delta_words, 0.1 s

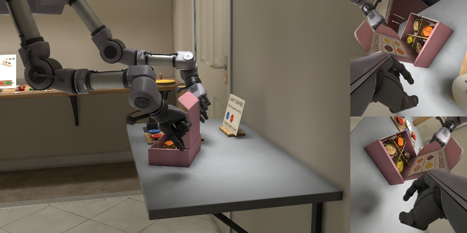R 12 363 1239, 48 87 -12, 24 0 97, 12, tips 15 27 124, 22 66 126, 5 43 74, -11 40 66, -27 38 60. L 107 363 1613, 48 87 -12, 24 0 97, 12, tips 15 -27 125, 22 -66 125, 5 -43 74, -11 -40 66, -27 -38 59. Base. Camera 1247, -1 21 98, 100 3 0

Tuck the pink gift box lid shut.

R up 16 away 1 tipaway 4 cw 5 tipright 4 open 9t500492500i501507500m500501500r500500500l500500500 L left 1 up 14 near 1 tipnear 6 ccw 5 tipright 2 open 9t500508500i501493500m500500500r500500499l500500500 B500500500
